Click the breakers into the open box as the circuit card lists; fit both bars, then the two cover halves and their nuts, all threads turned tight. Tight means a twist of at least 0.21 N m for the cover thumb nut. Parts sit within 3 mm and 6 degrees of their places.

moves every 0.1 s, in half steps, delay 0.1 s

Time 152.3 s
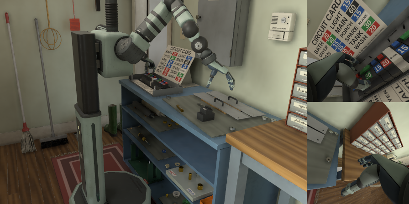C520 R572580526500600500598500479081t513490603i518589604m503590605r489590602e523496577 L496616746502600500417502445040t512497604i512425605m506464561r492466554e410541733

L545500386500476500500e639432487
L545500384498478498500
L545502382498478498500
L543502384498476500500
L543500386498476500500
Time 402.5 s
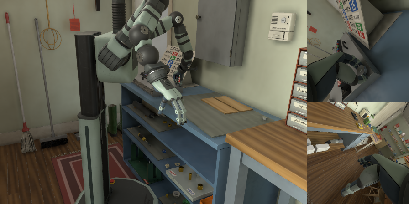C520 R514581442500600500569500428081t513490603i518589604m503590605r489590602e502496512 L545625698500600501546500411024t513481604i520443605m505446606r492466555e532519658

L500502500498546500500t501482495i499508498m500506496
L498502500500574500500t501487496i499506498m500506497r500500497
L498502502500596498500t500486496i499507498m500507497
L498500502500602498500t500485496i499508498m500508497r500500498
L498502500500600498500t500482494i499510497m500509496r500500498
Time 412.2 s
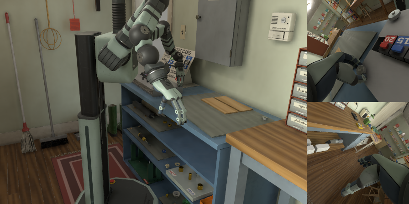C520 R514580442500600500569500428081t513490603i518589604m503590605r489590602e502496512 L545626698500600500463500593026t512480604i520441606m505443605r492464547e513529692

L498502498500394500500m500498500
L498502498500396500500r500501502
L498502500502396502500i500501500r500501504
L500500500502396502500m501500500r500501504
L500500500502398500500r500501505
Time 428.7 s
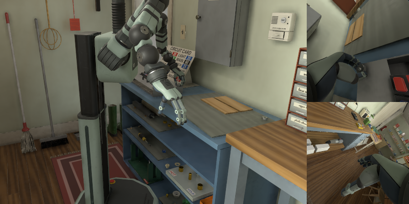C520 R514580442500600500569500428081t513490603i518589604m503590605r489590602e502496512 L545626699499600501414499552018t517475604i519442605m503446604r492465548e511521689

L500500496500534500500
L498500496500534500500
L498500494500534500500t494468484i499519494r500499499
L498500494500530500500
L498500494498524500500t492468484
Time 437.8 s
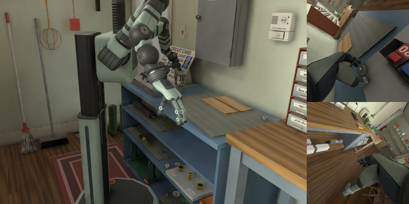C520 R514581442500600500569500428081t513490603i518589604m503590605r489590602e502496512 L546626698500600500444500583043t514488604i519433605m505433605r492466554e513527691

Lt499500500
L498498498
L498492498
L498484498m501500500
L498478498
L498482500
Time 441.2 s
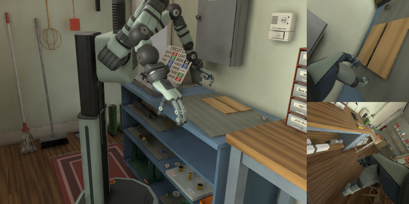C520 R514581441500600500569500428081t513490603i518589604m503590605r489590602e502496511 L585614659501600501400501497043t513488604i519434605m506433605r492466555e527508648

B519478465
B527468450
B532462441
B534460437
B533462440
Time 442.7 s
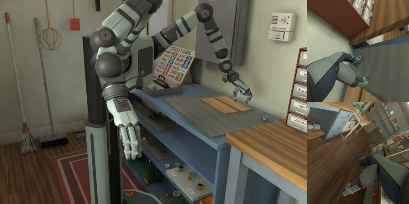C520 R485581395500600500544500410081t513490603i518589604m503590605r489590602e494496466 L618614581501600501404501527043t513488604i519434605m506433605r492466555e559508589

hold
hold
L514508501500490500500
L534514495500478500500
L556520492500464500500
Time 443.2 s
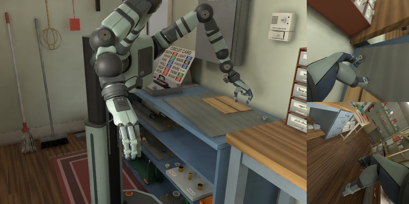C520 R485580395500600500544500410081t513490603i518589604m503590605r489590602e494496466 L620615581501600501402501522043t513488604i519434605m506433605r492466555e560509588

L573526490500452500500
L585530489500444500500
L589534489500442500500
L578536492500450500500
L558536495500462498500
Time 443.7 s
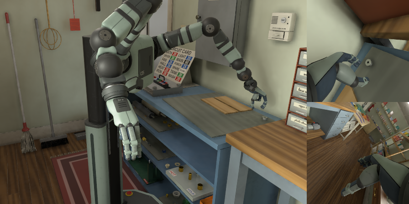C520 R485581395500600500544500410081t513490603i518589604m503590605r489590602e494496466 L643623578500600500404500471043t513488604i519434605m506433605r492466555e568528576

L534534497500476498500
L516528501500488498500
L504514502
hold
L498502502
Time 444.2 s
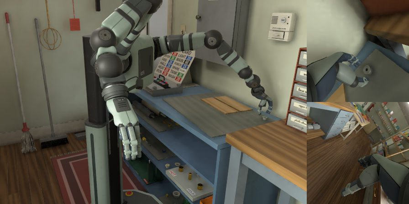C520 R485581395500600500544500410081t513490603i518589604m503590605r489590602e494496466 L648629577501600500409501460043t513488604i519434605m506433605r492466555e570538574

L498502502500500500500
hold
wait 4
L506516498t500498500i501501500m500501500
L512530495502500500500t500495500i501505500m500504500
L510534497
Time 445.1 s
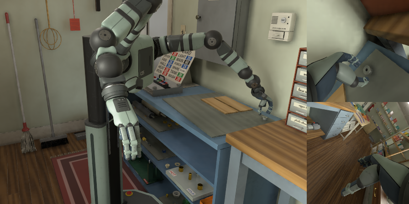C520 R485581395500600500544500410081t513490603i518589604m503590605r489590602e494496466 L649631577501600500409501460041t513488604i520434605m506433605r492466555e570542574

L504528500t500495500i500505500m500504500
L500518502t500496500i500504500m500504500
Lt500496500i500504500m500504500
Li500504500m500504500
Lt500496500i500504500m500504500
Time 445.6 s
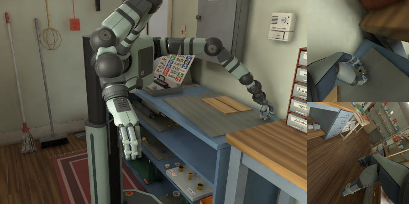C520 R485581395500600500544500410081t513490603i518589604m503590605r489590602e494496466 L651636576501600501408501460028t513481604i520441605m506440605r492466555e571546574

Lt500496500i500504500m500504500
Lt500496500i500504500m500504500
Lt500501500i499500500m500504500
Lt500495499i499502500m500501500
Lt501487496i499505498m499504498r500500498
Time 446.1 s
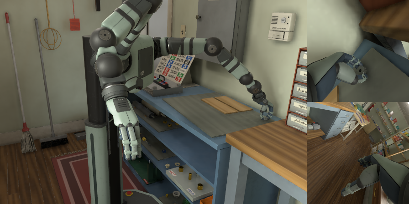C520 R485581395500600500544500410081t513490603i518589604m503590605r489590602e494496466 L651635576501600501408501460024t513480605i520444605m506444605r492466555e571546574

Lt502479494i499509497m499507497
Li499509497m499508497r500500497
Li499510497m500509496
Lt501482494r500500498
Lm500509497r500500498
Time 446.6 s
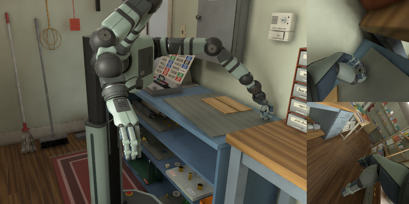C520 R485581395500600500544500410081t513490603i518589604m503590605r489590602e494496466 L651636576501600501408501460020t513477604i520445605m505444605r492466552e571546574

Li498510497m500508497r500500498
L498498500
Lr500500498
hold
hold
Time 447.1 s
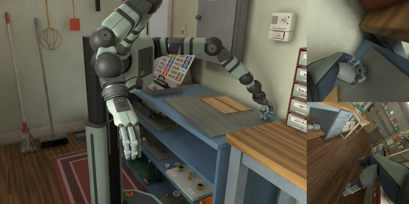C520 R485581395500600500544500410081t513490603i518589604m503590605r489590602e494496466 L651635576501600501408501460020t513477604i520445605m505444605r492466549e571546574

L488488505500494500500m500509497r500499498
L473474512500484500500
L449462520500468500500
L426460530500454500500
L406460535500444500500r500499499
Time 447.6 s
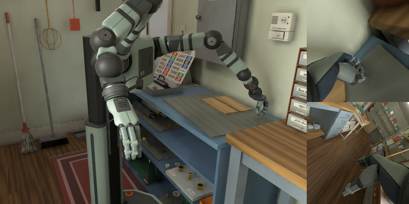C520 R485581395500600500544500410081t513490603i518589604m503590605r489590602e494496466 L643629579501600501417501444020t513477604i520445605m505444605r492465547e569538573

L395464542500436500500
L391466545500432500500
L391468547500432502500
L393470544500434502500
L399472540500438500500
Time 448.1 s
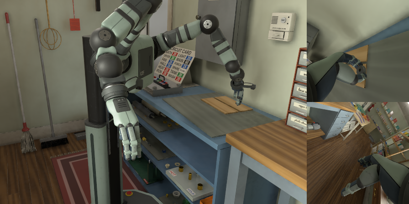C520 R485581395500600500544500410081t513490603i518589604m503590605r489590602e494496466 L612619592501600500469501405020t513477604i520445605m505444605r492464547e563518576

L411476537500444500500
L430480530500456502500
L451486520500468502500
L469492514500480502500
L483498509500490502500
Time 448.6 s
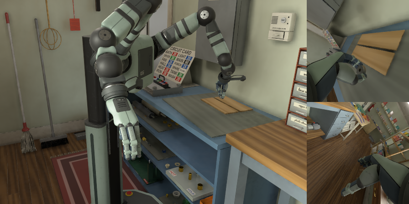C520 R485581395500600500544500410081t513490603i518589604m503590605r489590602e494496466 L595613599501600500506500400020t513477604i520445605m505444605r492464546e561511582

hold
hold
hold
B498502502
B492509508
B483518517
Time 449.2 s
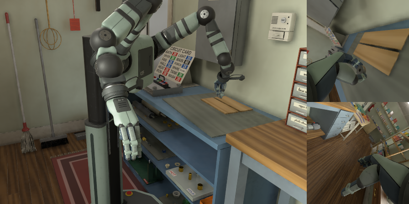C520 R485581395500600500545500410081t513490603i518589604m503590605r489590602e495496468 L593613600500600501508501400020t513477604i520445605m505444605r492464546e560511586

B474527526
B466534533
B461540538
B457543542
B456543543
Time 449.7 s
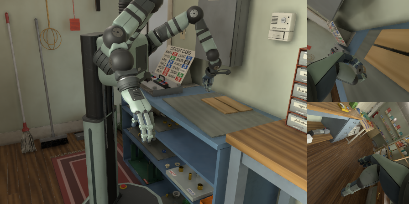C520 R493580419500600500553500415081t513490603i518589604m503590605r489590602e495496491 L580613634500600500519500402020t513477604i520445605m505444605r492464546e549511614

B457543543
B460540539
B464536535
B471530529
B479522522
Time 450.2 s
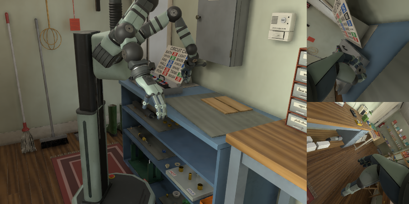C520 R501580455500600500566500425081t513490603i518589604m503590605r489590602e492496525 L554613680500600500533500406020t513477604i520445605m505444605r492464546e526511655

L502500494502500500500 B489512512
B496505505
B496508506
B491519514
B485531523
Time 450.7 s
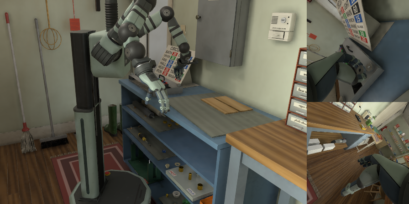C520 R504582465499600500569501428081t513490603i518589604m503590605r489590602e491497536 L545613693500600502538501408020t513477604i520445605m505444605r492464546e518512668

B480541530
B475549536
B473553540
B472555541
B472554540
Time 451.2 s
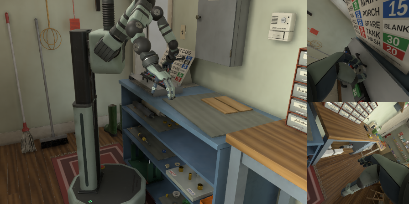C520 R510580501500600499578500437081t513490603i518589604m503590605r489590602e489496568 L524614732500600501549501413020t513477604i520445605m505444605r492464546e501511702

B473552540
L496502500 B476546536
B480540530
B485530523
B490520515
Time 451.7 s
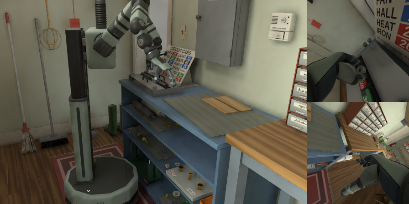C520 R512580540500600499586500448081t513490603i518589604m503590605r489590602e483496604 L494614771500600501561500420020t513477604i520445605m505444605r492464546e476511738

Lt502482495m500510496 B496509507
hold
hold
hold
hold
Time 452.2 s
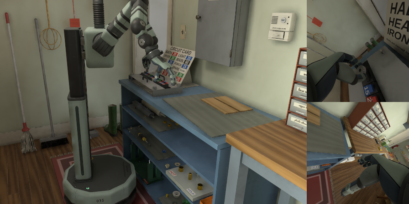C520 R514581547500600500587500451081t513490603i518589604m503590605r489590602e481496611 L489613776500600501563501422020t513478604i520445605m506444605r492464546e470512745

hold
hold
hold
hold
hold
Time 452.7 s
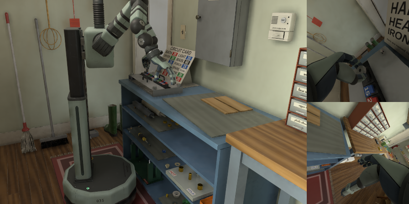C520 R513581547500600500587500451081t513490603i518589604m503590605r489590602e481496611 L488613777500600501563501422020t513478604i520445605m506444605r492464546e470511745

L507500515500490500500
L517500533500480500500
L528500550500468500500
L539500561500460498500
L539506559500462498500
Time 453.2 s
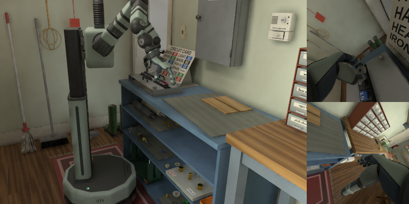C520 R513581547500600500587500451081t513490603i518589604m503590605r489590602e481496611 L492613783500600501574501432020t513478604i520445605m506444605r492464546e472516746

L532516550500468498500
L519520533500480498500
L507522515500490500500
L498514506
hold
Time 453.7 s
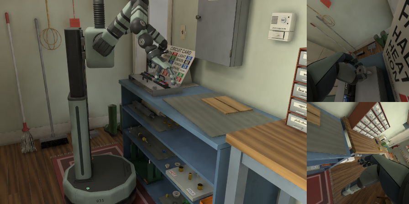C520 R513581547500600500587500451081t513490603i518589604m503590605r489590602e481496611 L500616794501600500588500452020t513478604i520445605m506444605r492464546e478530748

hold
hold
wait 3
L498504498
L498508498
L500510498
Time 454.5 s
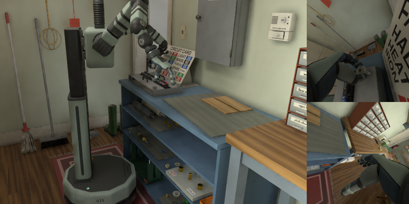C520 R513581547500600500587500451081t513490603i518589604m503590605r489590602e481496611 L500617794501600500588500452020t513478604i520445605m506444605r492464546e478531748

L498512500
L498512500
L498510500
L498510500
L496512500t503481494
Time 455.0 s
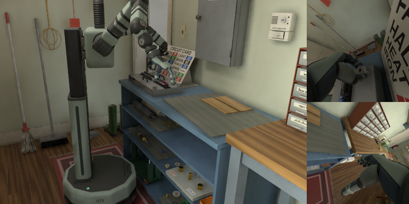C520 R513581547500600500587500451081t513490603i518589604m503590605r489590602e481496611 L500620794501600500588500452020t513478604i520445605m506444605r492464546e479533749

L496512500
L498510500
L498510500
L498512500500498498500
L498512500
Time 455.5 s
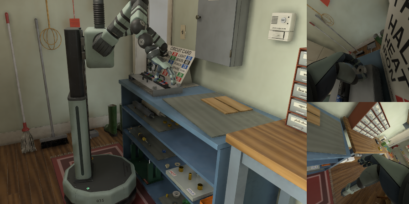C520 R513581547500600500587500451081t513490603i518589604m503590605r489590602e481496611 L500623794501600500588500453020t514478604i520445605m506445605r492464546e479535749

L498510500500500500500
L498508498
hold
hold
L498504500498528500500t501480493m499509496
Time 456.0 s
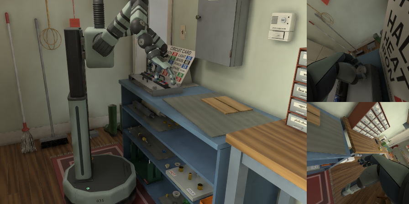C520 R513581547500600500587500451081t513490603i518589604m503590605r489590602e481496611 L500624794501600501588500453020t514478604i520445605m506445604r492464546e479536749

L498504500498560500500t501479493i498511497m499510496
L498504502500586500500
L498502502500602500500t501479493
L498502502500610500500
L498504502500608498500
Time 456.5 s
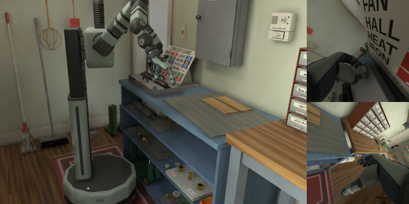C520 R513581547500600500587500451081t513490603i518589604m503590605r489590602e481496611 L500624795500600500546500411020t514478604i520445605m505445604r492464546e476525749

L498504502500610498500
L500504500500608498500
L500504500500604498500
L500504500500598498500
L500504500500596500500
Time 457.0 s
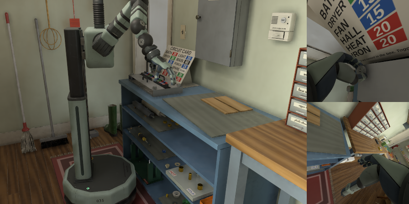C520 R513581547500600500587500451081t513490603i518589604m503590605r489590602e481496611 L500624795500600500448500415020t514478604i520445605m505445604r492464546e466514757

L500504500500598500500
L500504500498602498500t500479492
L500502500498606498500
L500502500500610498500
L500504500500610498500
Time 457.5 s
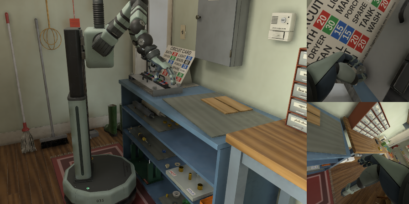C520 R513580547500600500587500451081t513490603i518589604m503590605r489590602e481496611 L500624795500600500400500504020t513478604i520446605m505445604r492464546e453521775

L502502498500612498500
L502502498500612498500
L502502498500604498500
L500502498500594500500t500477493i499509497m500507497
L500504498502588500500e491588515
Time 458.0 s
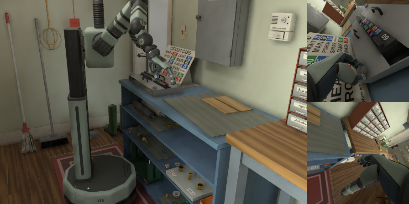C520 R513580548500600500587500451081t513490603i518589604m503590605r489590602e481496611 L500625794501600499444501583020t513479604i520446605m505446604r492464546e454538781

L500504500504590498500e499568508
L498502500502590500500
L500502498500570500500
L500502498500532502500
hold
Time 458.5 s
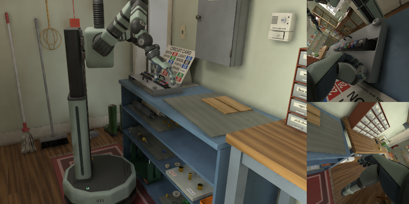C520 R513581547500600500587500451081t513490603i518589604m503590605r489590602e481496611 L500625794501600500520500598020t513478604i520446605m505445604r492464546e455557781

hold
Lt499479493
L500502498500498500500t499490498i499505499m500504499
L500502498500492500500t501500500i500499500m500501500
L500502498500474500500t500501500m500499500
